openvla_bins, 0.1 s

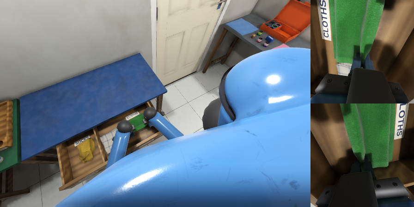R -44 140 879, -6 37 93, -49 -82 29, 14. L -179 207 842, -7 36 93, 49 82 -28, 13. Base. Camera 1543, 0 -47 -88

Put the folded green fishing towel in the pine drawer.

130 134 129 125 130 127 20 130 134 129 124 130 127 19 128 128 128
